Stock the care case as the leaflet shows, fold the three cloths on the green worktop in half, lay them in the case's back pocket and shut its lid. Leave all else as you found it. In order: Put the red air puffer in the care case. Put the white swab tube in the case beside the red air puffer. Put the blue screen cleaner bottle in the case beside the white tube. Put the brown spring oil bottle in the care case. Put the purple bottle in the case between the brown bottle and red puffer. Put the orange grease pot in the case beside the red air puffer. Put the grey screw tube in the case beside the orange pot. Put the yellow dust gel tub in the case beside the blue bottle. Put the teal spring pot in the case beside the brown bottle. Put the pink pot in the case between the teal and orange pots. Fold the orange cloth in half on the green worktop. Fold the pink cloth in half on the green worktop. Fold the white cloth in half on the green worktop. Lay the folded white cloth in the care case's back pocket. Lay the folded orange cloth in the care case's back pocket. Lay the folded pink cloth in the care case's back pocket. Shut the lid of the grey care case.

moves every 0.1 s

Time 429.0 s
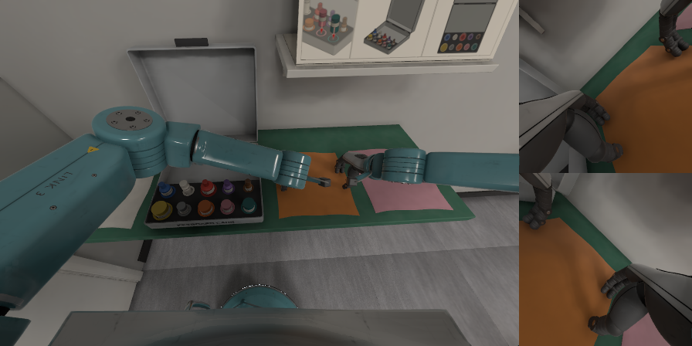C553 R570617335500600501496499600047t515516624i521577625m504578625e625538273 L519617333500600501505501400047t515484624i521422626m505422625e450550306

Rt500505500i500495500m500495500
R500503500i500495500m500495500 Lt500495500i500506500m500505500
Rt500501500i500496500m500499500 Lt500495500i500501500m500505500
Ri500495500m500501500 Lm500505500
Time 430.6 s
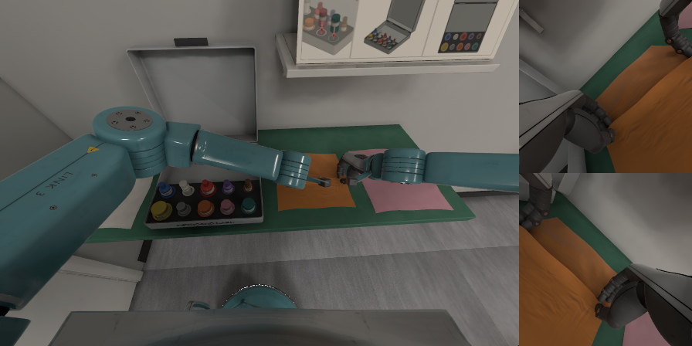C553 R569618335500600500496500600007t517537621i521552622m504567624e625538273 L519618333500600500504500400000t517456620i521438623m505444623e450550306

R500503499t500507498i500494499m501495499 L500502500m500505499
Rt500509498i499492498m501495499 Li500504499
Rt500510497i499491497m500494499 L500503501t500494498i500505499m500505499
R501504500 Lt500493498i500506499
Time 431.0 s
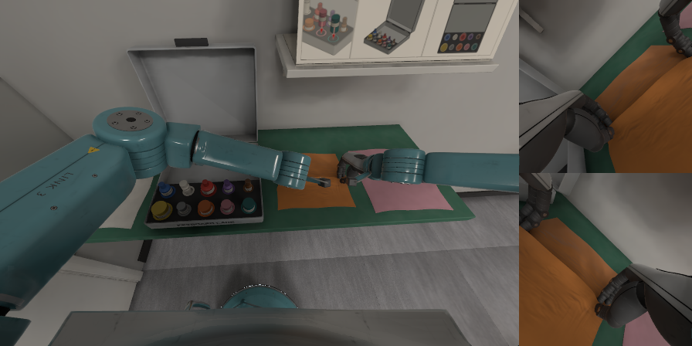C553 R569618335500600500496500600004t516538621i520552623m505561623e625538273 L519618333500600500505500400000t517455620i521440623m504447623e450550306

R501504500t501512497i500490497m500497500 Lm500505499
Rt501512496m500498500 L500504500t500492497i499506498m500506498
Rt501513496i499489496m500498500 Lt500491497i499507498
Rt501514495i499488496m500497500 L499504500
R501504499 L499503500t501491497m501506498
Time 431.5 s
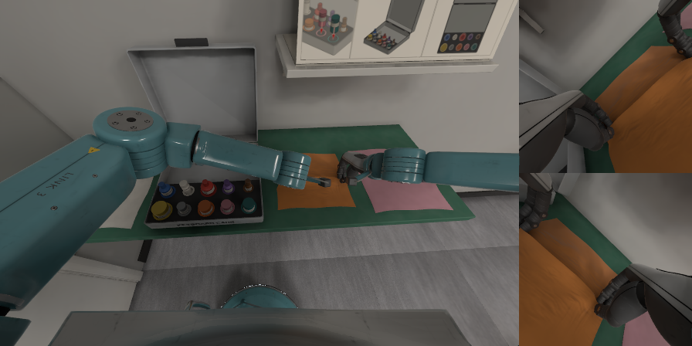C553 R569617335500600501496499600001t517537622i521550624m504556623e625538273 L520618333500600500504500400000t516455621i520440624m503448624e450550306

R501504499t501516495i499488495 Lt501490497i500508498
Ri498487495m500498500 Lt501490496
Li500508497m501507497
R501504500t502517494m500498500 Lt501489496i500509497
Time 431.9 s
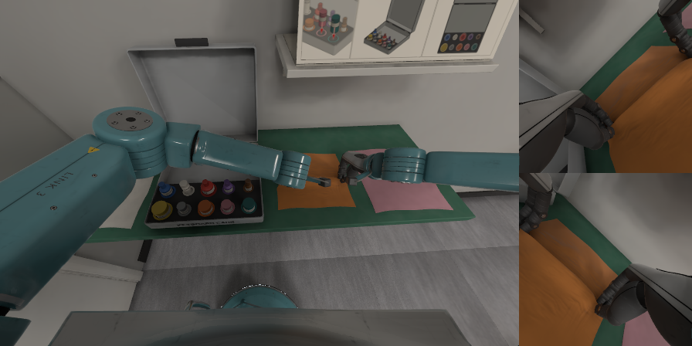C553 R569617335500600500496500600000t515537623i519550625m504554623e625538273 L519618333500600500505500400000t517455621i521441624m505448624e450550306

Ri501485494
Rt502518494m500498500
R502504499t503518493 L500503500m500508497
Rt503519493i503485494m500498499 Lt500489495
Ri502484493
R501504499 Li499510497
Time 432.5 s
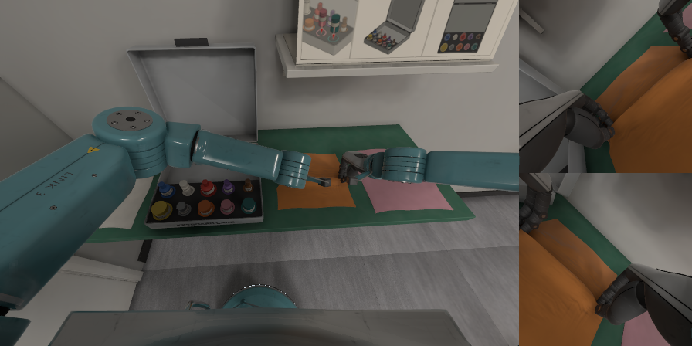C553 R569617335500600500496500600000t515538623i521550625m504553623e626538273 L519617333500600500505500400000t517455621i522440624m504449625e450550306

Ri501484493
R501503500 Lt500488495i499510496
Rt501520493m500498500
R501504500
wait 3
Ri497483492
R501503500
hold
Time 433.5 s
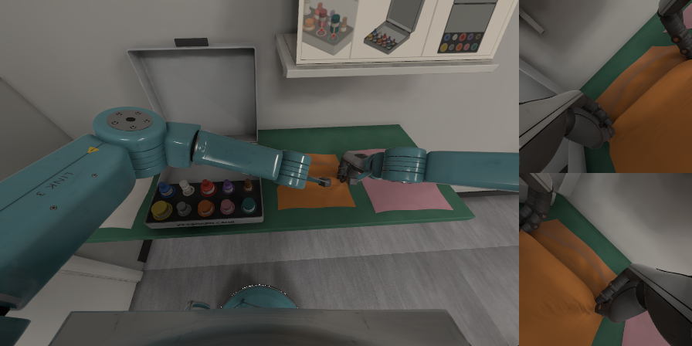C553 R569617335500600500496500600000t515539624i520550626m504552623e626538273 L520617333500600500505500400000t517455621i521441624m504449625e450550306

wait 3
R502502501 L499502500
R502500501 L499500500
R502497501 L499497501
R501495500 L500494501
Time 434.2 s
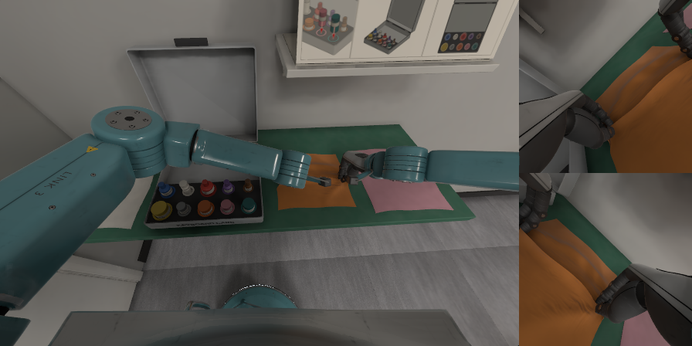C553 R569616335500600500496500600000t514539624i520550626m504552623e626537272 L519617333500600500504500400000t517455622i521441624m504450625e449549306

R500492500 L500492500
R501490500 L500490500
R501489500 L499488500
R500489501 L500488500
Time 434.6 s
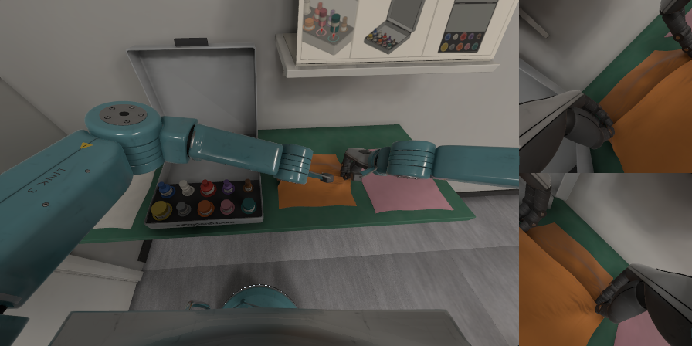C553 R570612335500600500496500600000t514539624i520550626m504552623e626536271 L519612333500600500504500400000t517455621i521441624m504450625e449547306

R500490500 L500489500m501507497
R500491500 L500491500
R500493500500501500500 L499493500
R501496501 L500495501
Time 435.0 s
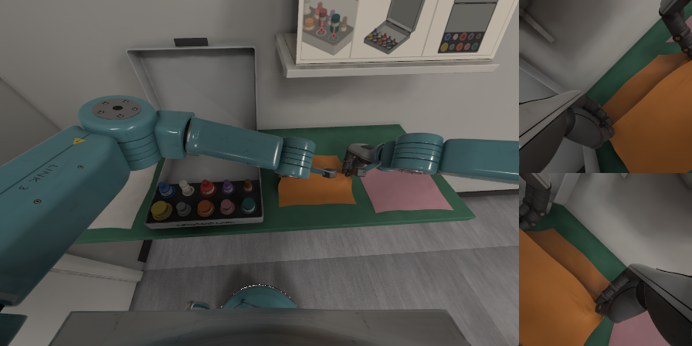C553 R570608335500600500496500600000t514539624i520550626m504552623e627534270 L519608332500600500505500400000t517455622i521441624m505450625e448545306

R501497501 L500497501
hold
hold
hold
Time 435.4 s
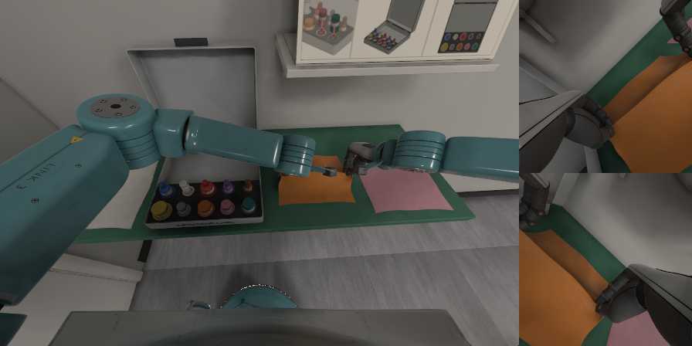C553 R570607335500600500496500600000t514539624i520550626m504552623e627534270 L519608333500600500505500400000t517455622i521441624m505450625e448545307

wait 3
R500499500 L500499500
R500498500 L500497500
R500495500 L500495500
R499493499 L500493500e499493501
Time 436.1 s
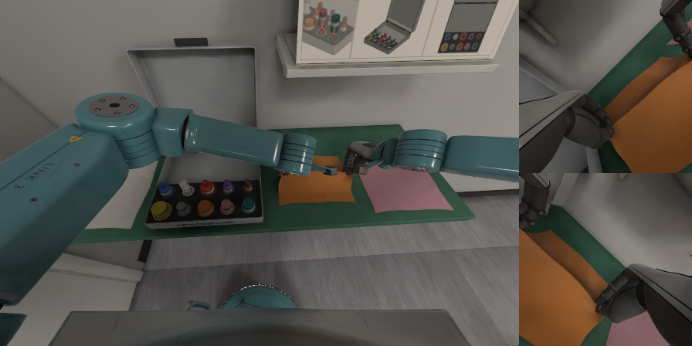C553 R570606335500600500496500600000t514539624i520550626m504552623e627534270 L519606333500600500504500400000t517455622i521441624m505450625e448544307

R499490499 L500490500500501500500e498491501
R499488500 L500488499e498492501
R499485500 L500485499e498492500
R500484499 L500484499e498491500
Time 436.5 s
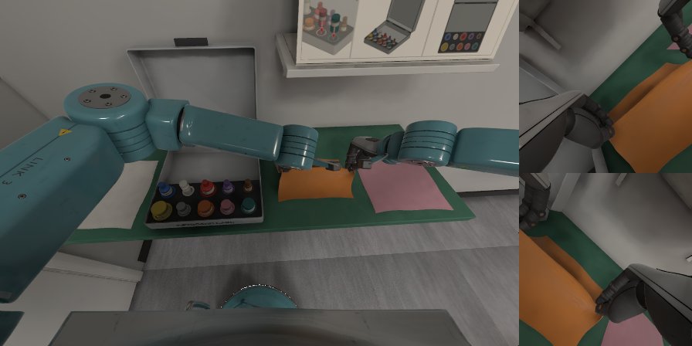C553 R569601335500600500496500600000t514539624i520550626m504552623e628532269 L519601332500600500504500400000t517455622i521441624m505450625e447541307

R500482498500499500500 L500482499e498490501
R499482497 L501482497e499490501
R500482496 L501482495e499490500
R500482493 L501482493e499490500
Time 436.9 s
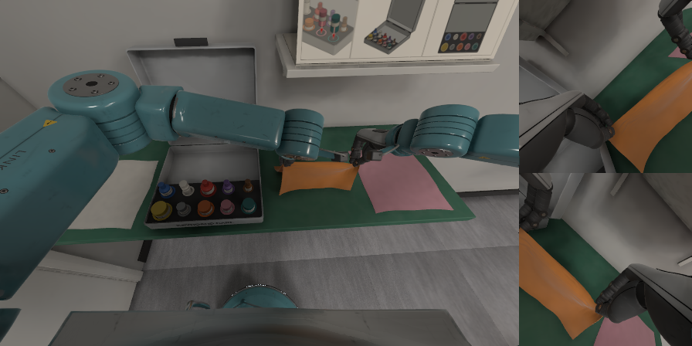C553 R569594333500600500496500600000t514540624i520550626m504552623e629530266 L519594331500600500504500400000t517455622i521441624m505450625e447537307

R500484491 L500484492499500500500e499491500
R500486491 L500485492
R500487491 L500486491
R501488492 L500488491
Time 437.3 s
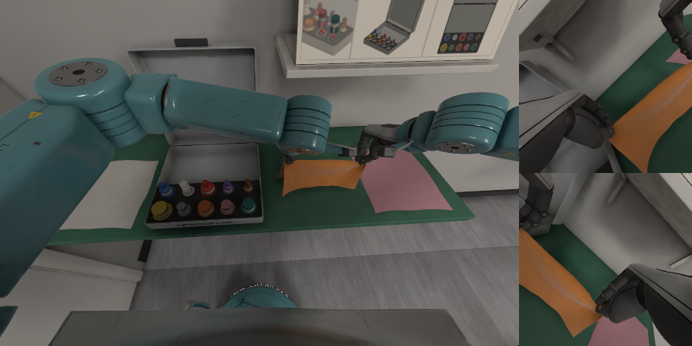C553 R569587330500600500495500600000t514540624i520550626m504552623e630528263 L519587328500600499504499400000t517455622i521441624m505450625e447533307

R500490493 L501490492
R500492494 L501492494500500500500
R500493494 L501493495
R500494496 L500495496
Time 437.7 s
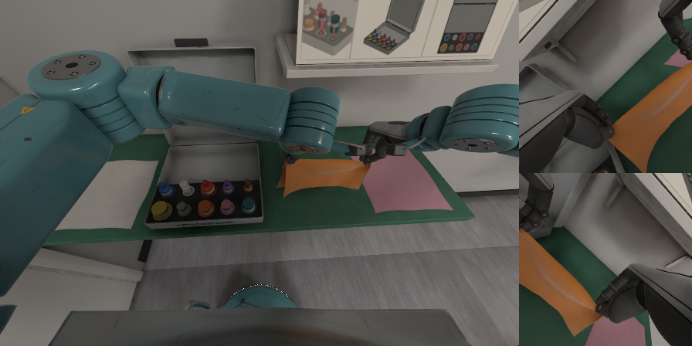C553 R569583327500600500495500600000t514540624i520550626m504552623e631528260 L520583325500600500504500400000t517455622i521441624m505450625e447531307

R500496497 L500497497
R500498498 L500498498
hold
hold
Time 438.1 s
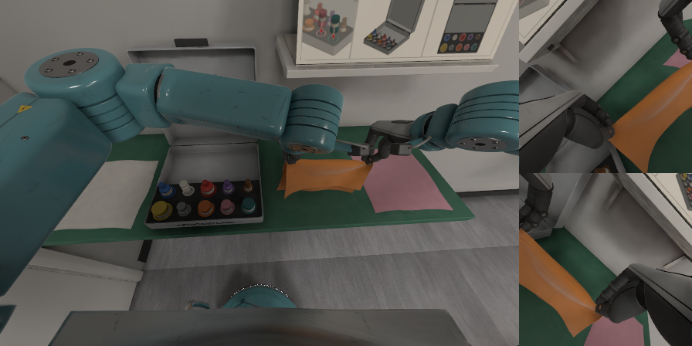C553 R569582326500600500496500600000t514540624i520550626m504552623e631528260 L520582324500600500504500400000t517455622i521441624m505450625e447531307

hold
hold
hold
hold
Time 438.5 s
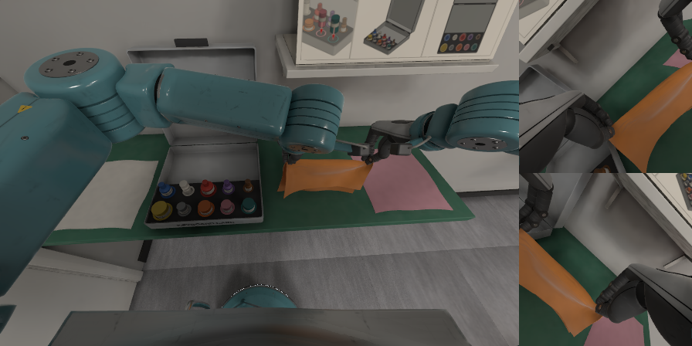C553 R569582326500600500496500600000t514540624i520550626m504552623e631528260 L520582324500600500504500400000t517455622i521441624m505450625e447531307

hold
hold
hold
hold
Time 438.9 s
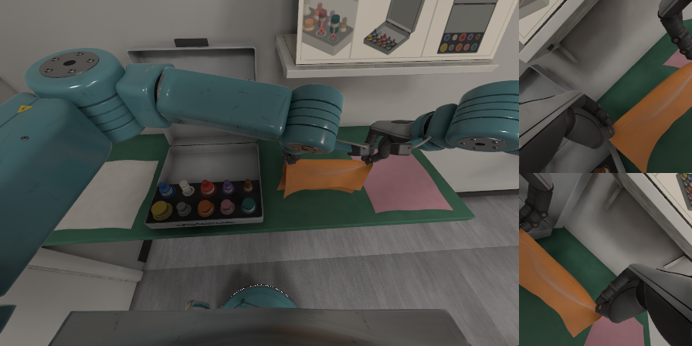C553 R569582326500600500496500600000t514540624i520550626m504552623e631528260 L520582324500600500504500400000t517455622i521441624m505450625e447531307

hold
hold
hold
hold
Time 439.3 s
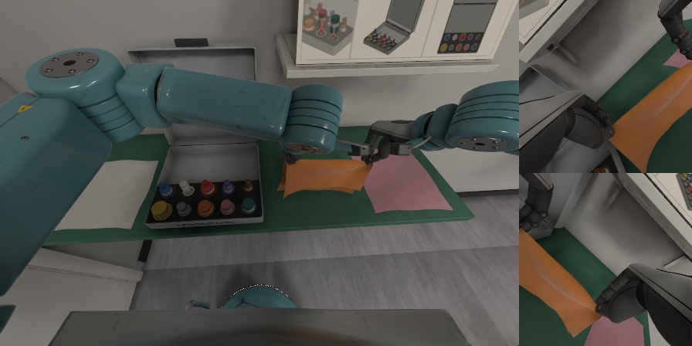C553 R569582326500600500496500600000t514540624i520550626m504552623e631528260 L520582324500600500504500400000t517455622i521441624m505450625e447531307

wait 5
R500501501 L500501501
R500503502 L500503502
R500506503 L500505503
R500508504 L499507504
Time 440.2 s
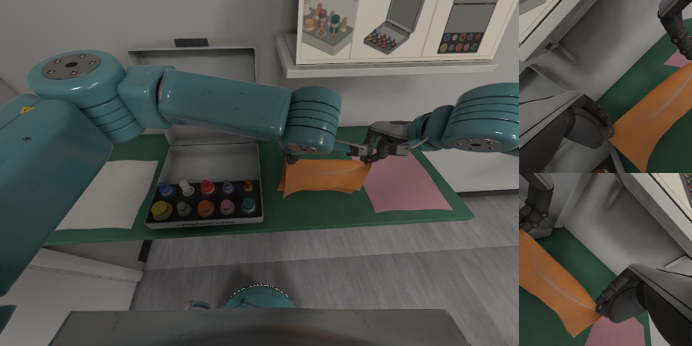C553 R569583327500600500495500600000t514540624i520550626m504552623e631528260 L520583325500600499504499400000t517455622i521441624m505450625e447532307

R500509506 L499510506501499500500
R500511507 L499512507
R500512508 L500512508
R500512509 L500512509
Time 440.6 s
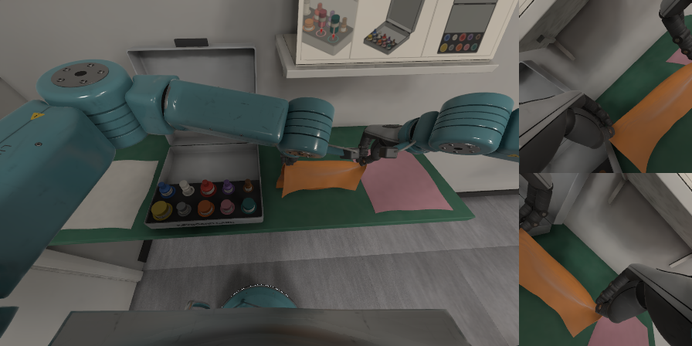C553 R569588330500600500495500600000t514540624i520550626m504552623e630529263 L519588328500600500504500400000t517455622i521441624m505450625e447534307

R500512509 L500512509
R500512509e495498509 L500511509
R499512509e494498510 L500511509
R500511509 L499512508
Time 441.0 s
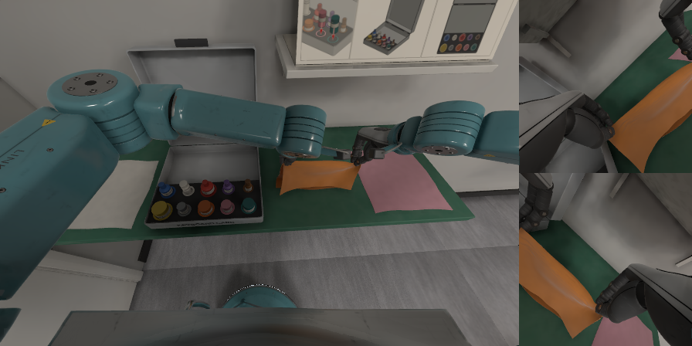C553 R569594334500600500496500600000t514540624i520550626m504552623e628529267 L519593332500600500504500400000t517455622i521441624m505450625e447537307

R500511509500500500500 L499512508
R500512509 L500512509
R499512509 L500512510
R499511509 L500512509
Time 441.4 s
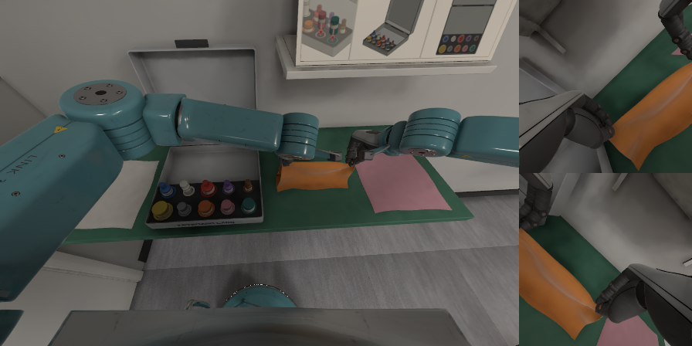C553 R569599338500600500495500600000t514540624i520550626m504552623e627531270 L519599336500600500504500400000t517455622i521441624m505450625e447541307

R500511509 L499511509
R500512509 L499511509e501503501
R500512509 L500512509
R500512509 L500511510
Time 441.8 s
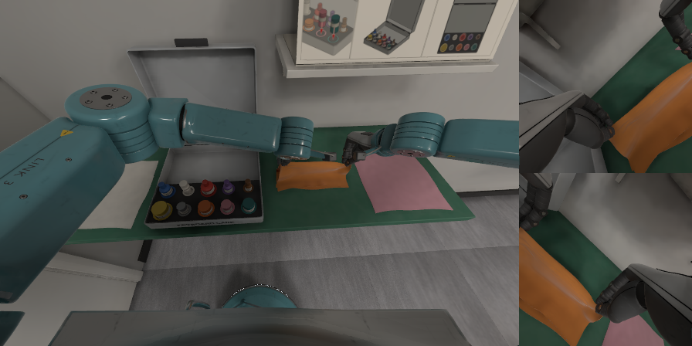C553 R569603341500600500496500600000t514540624i520550626m504552623e625532273 L519603339500600500504500400000t517455622i521441624m505450625e448542307

R499510510 L500511509
R500511509 L499512509
R500512509e494500509 L499512510
R500512509e493502509 L500511509
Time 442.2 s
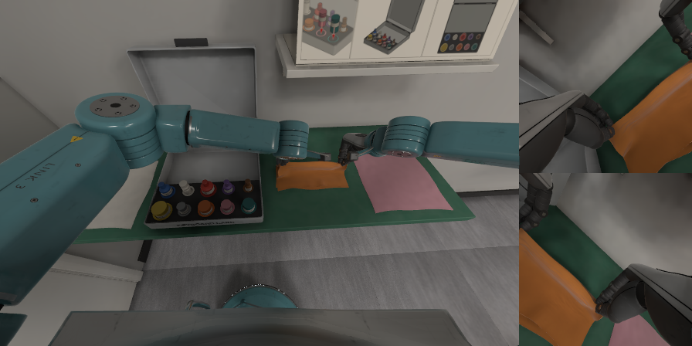C553 R569608345500600500496500600000t514540624i520550626m504552623e622533277 L519608343500600500504500400000t517455622i521441624m505450625e448545307

R500510509e494503508 L500510508
R500509507e495504507 L500509507
R499508506 L499509506
R500506506 L499506506
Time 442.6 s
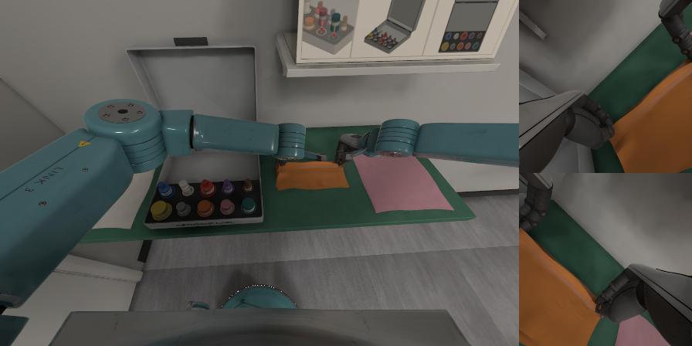C553 R569612348500600500496500600000t514540624i520550626m504552623e620534280 L519612346500600500504500400000t517455622i521441624m505450625e449547306

R500504504 L500504503e500508498
R500503502 L501503502e500510497
Le500506498
hold
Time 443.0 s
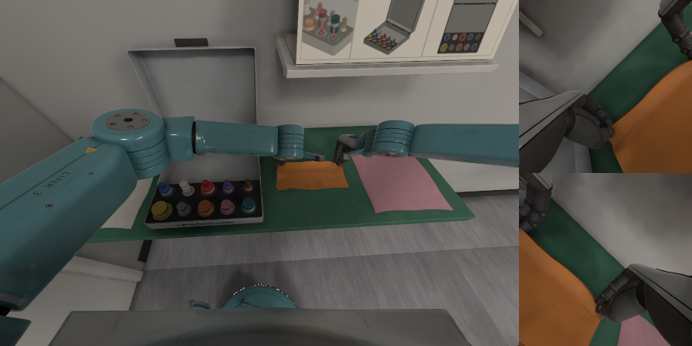C553 R569614350500600500496500600000t514540624i520550626m504552623e619535281 L519614348500600500504500400000t517455622i521441624m505450625e450551305

hold
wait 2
L499500502
R500500501 L499500504
L500500505
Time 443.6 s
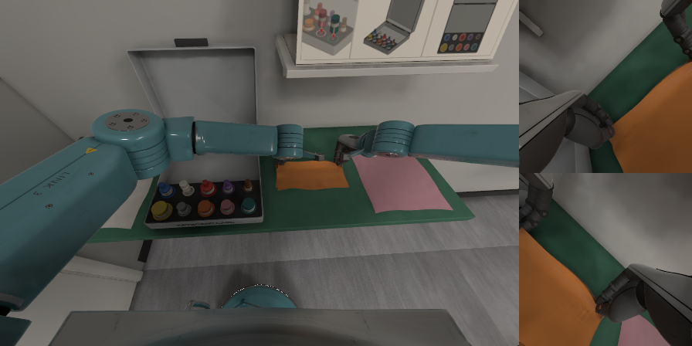C553 R569614350500600500496500600000t514540624i520550626m504552623e619535281 L518614349500600500504500400000t517455622i521441624m505450625e449551306

R500500502 L500500505e501505499
L500500504e500508498
R500500501 L500500503e500507499
L500500502e500504499
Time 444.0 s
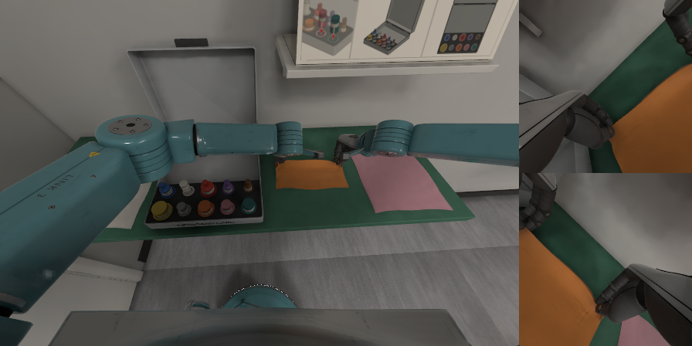C553 R568614351500600500495500600000t514540624i520550626m504552623e619535281 L519614351500600500504500400000t517455622i521441624m505450625e450553305

hold
hold
hold
hold
Rt502511495i500491496m500502500 Lt499495498i499506498m499502498
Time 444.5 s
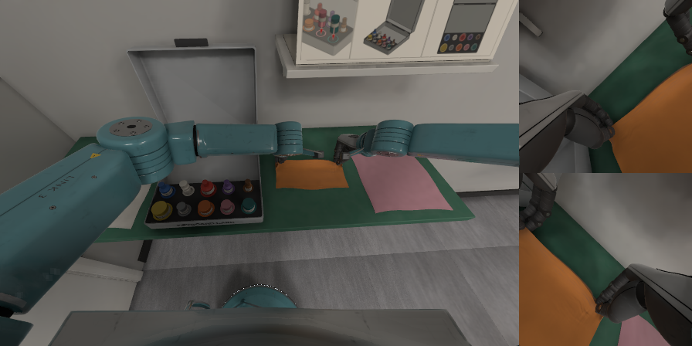C553 R569614351500600500496500600000t514540624i520550626m504552623e619535281 L519614351500600500504500400000t517455622i521441624m505450625e450553305

Rt501498499i501505500m500509502 Lt498508501i499499500m499492499
Rt501489501i501515501m500514502 Lt498517503i500494501m499484500
Rt501487502i500515500 Lt498519503i500492501m500485500
Rt501489501i500512499 Lt499512502i500494501
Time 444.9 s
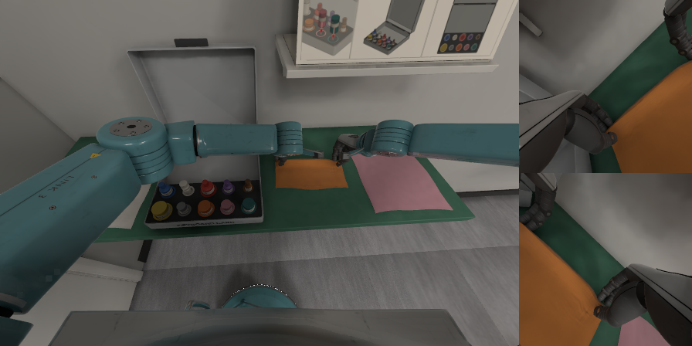C553 R569614351500600500496500600017t515531624i521562626m504564625e619535281 L519614351500600500504500400017t515468624i521436625m504436625e450553305

Rt500496500i500505499 Lm500497500
Ri500501500 Lt500501500
hold
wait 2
R500498500t500497500i500503500m500503500 L500497500t500503500i500497500m500498500
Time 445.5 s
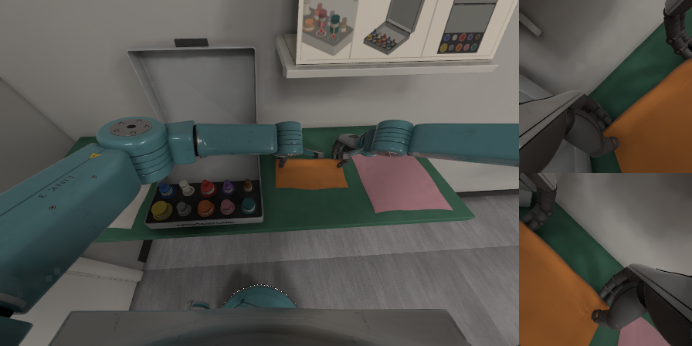C553 R569614351500600500496500600024t515527624i521566625m504566625e619535281 L519614351500600500504500400025t515473624i521433625m504433625e450553305

R500495501t500492500i500508500m500509500 L500494499t500508500i500492500m500492500
R500490501t500491500i500508500 L500490499t500508500i500492500m500492500
R500485501t500494500i500506500m500506500 L500486498t500506500
R501480499500501500500 L499481495
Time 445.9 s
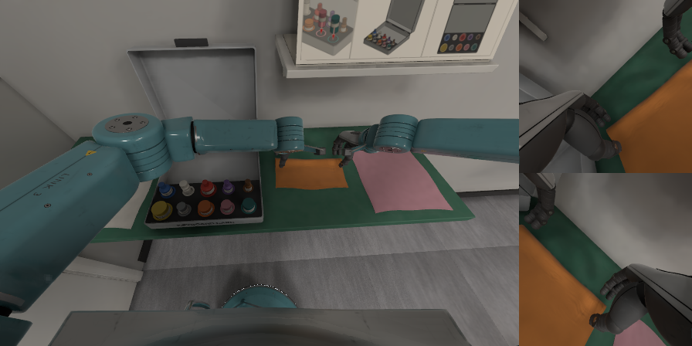C553 R569610351500600500496500600040t515519624i521574625m504575625e620533281 L519610350500600500504500400040t515481624i521425626m504426625e449552305

R502477496 L498478493
R503477493 L498477491499501500500
R503478491 L497478489
R504481491 L497481489
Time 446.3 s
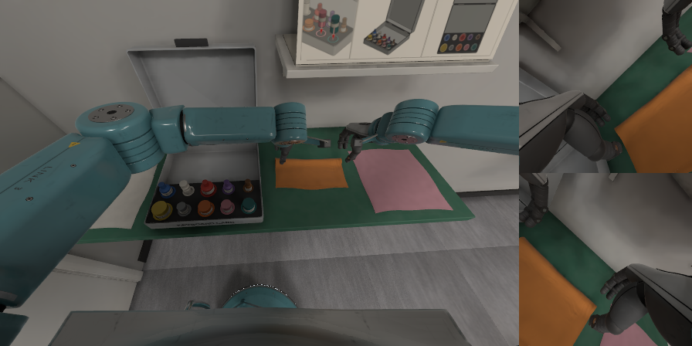C553 R570600348500600500497500600042t515518624i521575625m504575625e623530277 L518600346501600500503500400042t515482624i521425626m504425625e446547306

R504484491 L497484491e496489502
R503488492 L498487492
R502490494 L498490494
R501493496 L499493496
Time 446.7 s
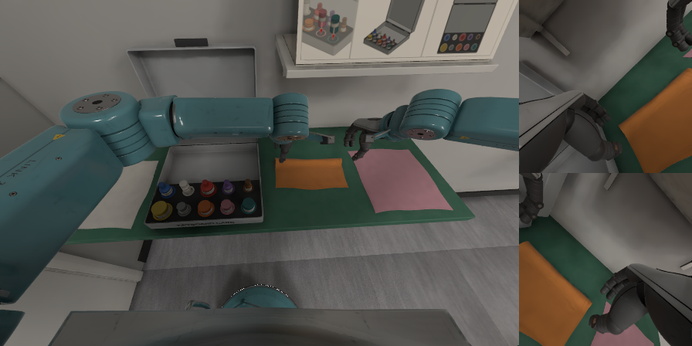C553 R571594345500600500497500600042t515518624i521575625m504575625e625528273 L517594343500600500504500400042t515482624i521425626m504425625e444544307

R501496498 L500496497
L500498499
R500499500
hold
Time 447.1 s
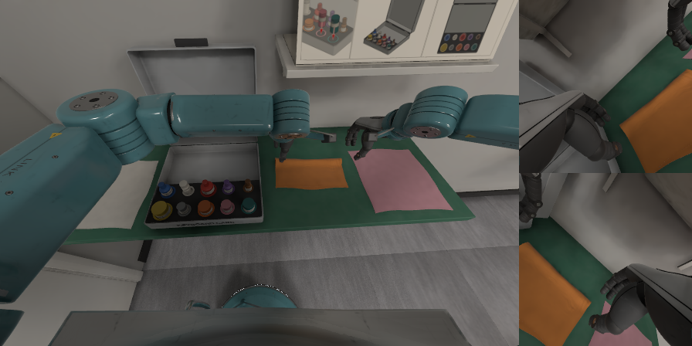C553 R571593344500600500497500600042t515518624i521575625m504575625e625528272 L516593342500600500504500400042t515482624i521425626m504425625e444543307

hold
B500499500
B500493500
B501483500
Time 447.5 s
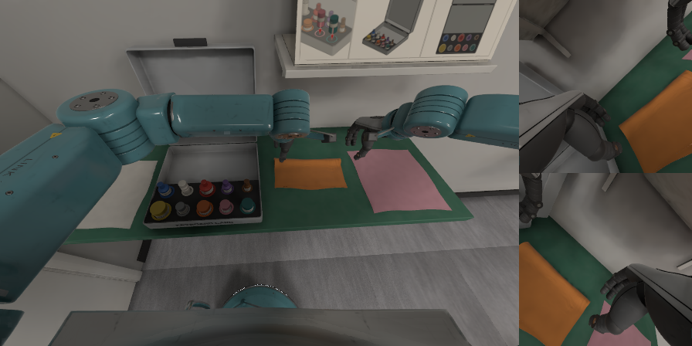C553 R572593344501600500497500600042t515518624i521575625m504575625e625528272 L517593342501600500504500400042t515482624i521425626m504425625e444543307

B502471500
B502460500
B502451500
B503444500
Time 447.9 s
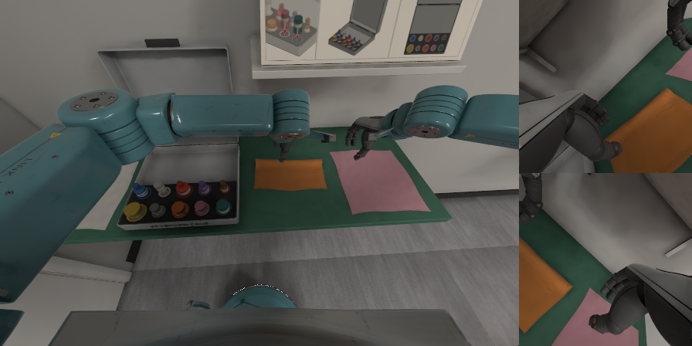C553 R571593344500600500497500600042t515518624i521575625m504575625e622528272 L517593342500600500503500400042t515482624i521425626m504425625e441543307

B503440500
R501501500 B503438500
B503438500
B503440500
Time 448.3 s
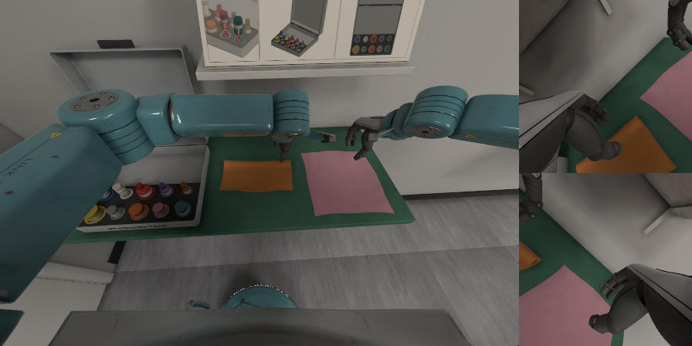C553 R571593344500600500497500600042t515518624i521575625m504575625e622528272 L516593342500600500504500400042t515482624i521425626m504425625e441543307

B503445499
B503452499
B502461500
B501471500
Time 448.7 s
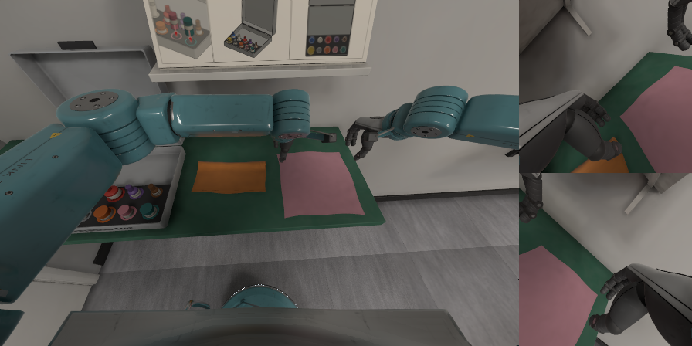C553 R571593344500600500496500600042t515518624i521575625m504575625e623528272 L516593342500600500504500400042t515482624i521425626m504425625e442543307

B501483500
hold
hold
hold
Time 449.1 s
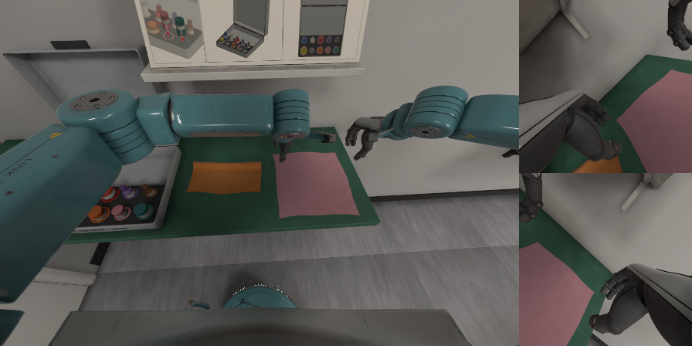C553 R571593344500600500497500600042t515518624i521575625m504575625e626528272 L517593342500600500504500400042t515482624i521425626m504425625e445543307

hold
hold
hold
hold
R500502499t500497500i500502500m500502500 L501502499t500503500i500497500m500497500
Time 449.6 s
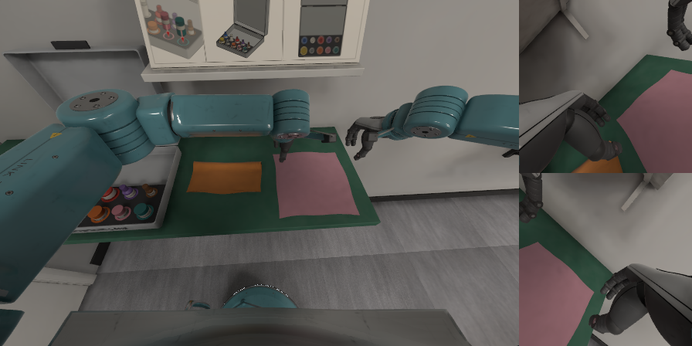C553 R571593344500600500497500600042t515518624i521575625m504575625e626528272 L516593342500600500504500400042t515482624i521425626m504425625e444543307

R500505498 L501505498
R499510496i500502500m500502500 L502510497
R498514495 L503514495
R498519494 L503519493
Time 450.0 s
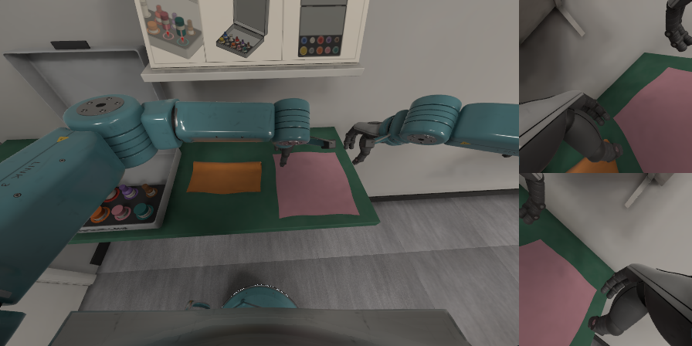C553 R571597343500600500497500600047t515516624i521577625m504578625e626529272 L517597341500600499504499400047t515484624i521422626m504422625e445545307

R497522493500499500500 L504522492
R497523492 L504523493500499500500
R498523493 L503522494
R499521495 L502521495
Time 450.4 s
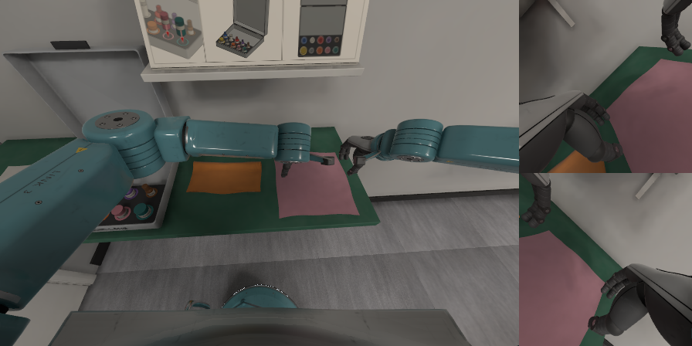C553 R570607340500600500496500600047t515516624i521578625m504578625e625534273 L519607338500600500504500400047t515484624i521422626m504422625e447551306

R499519497 L502519496e504507498
R499516498 L502516498501500500500
R499513498 L501514498
R500511499 L500512499
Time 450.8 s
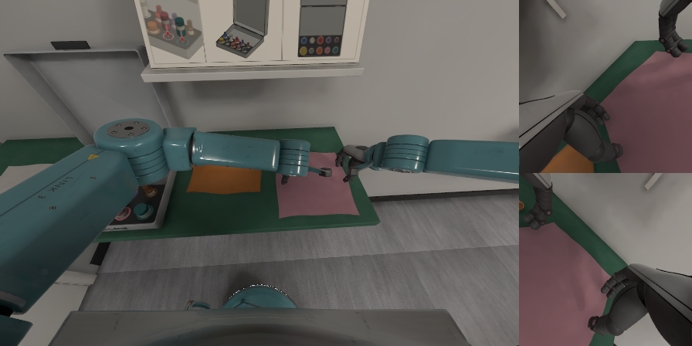C553 R569614339500600500496500600047t515516624i521578625m504578625e625537274 L519614336500600500505500400047t515484624i521422626m504422625e448555305

R500509500 L500509500
R500506500 L500506500
R500504500 L500504500
hold
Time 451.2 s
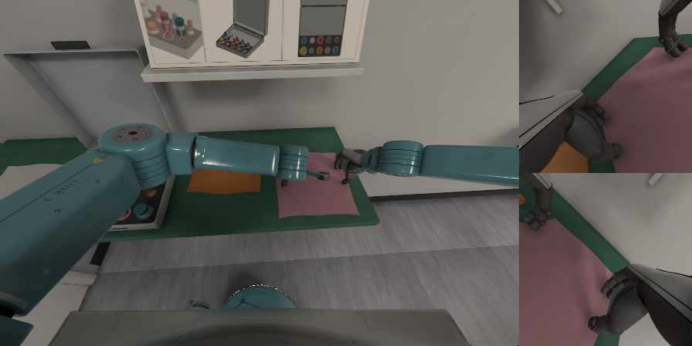C553 R569617339500600500496500600047t515516624i521578625m504578625e624538274 L520617336500600500505500400047t515484624i521422626m504422625e448556304

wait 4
R499500500
hold
hold
hold
L500501500
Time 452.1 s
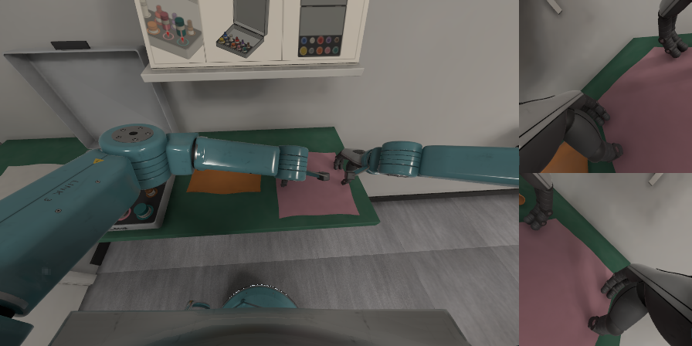C553 R569617339500600500496500600047t515516624i521578625m504578625e624538274 L520617337500600500505500400047t515484624i521422626m504422625e448556304

R500502500 L500502500
R500504500 L500503500
R500504500 L500503500
R500504500 L500504500
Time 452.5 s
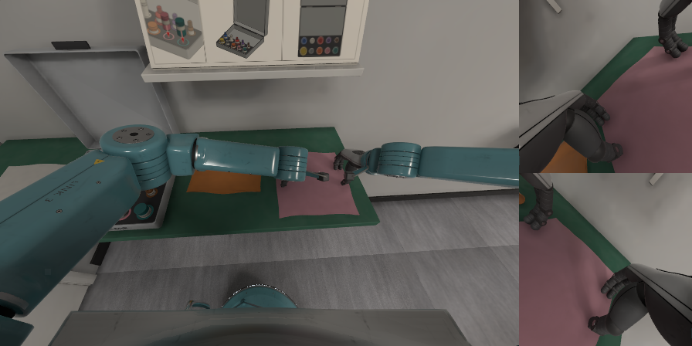C553 R569618339500600500496500600047t515515624i521577625m504578625e624539275 L520618337500600501505501400047t515484624i521422626m504422625e448557304

hold
Lt501500500
Rt501501500 Li501500500
Ri500501500
hold
Rm501501501 Lm500500501
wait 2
Rt500505500i500495500m500495500 Lt501495500i500505500m500505500
hold
Ri500495500 L500503500t500495500i500505500m500505500
R500504499t500501500i500495500m500499500 L500503499t500495500i500505500m500501500
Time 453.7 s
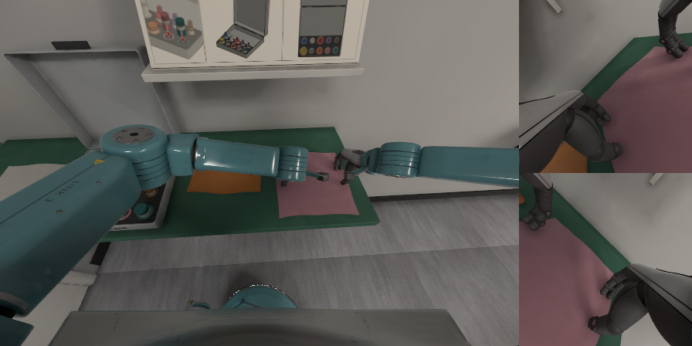C553 R569618339500600500496500600044t515516624i521573625m504576625e624539275 L520618337500600501505501400043t515483624i521426626m504424626e448557304

Ri500495500 Lt500495500i500505500
Ri500495500 L500504499t500495500i500506500
Ri500495500 Lt500495500i500506500
Ri500495500 Lt500494500i500506500
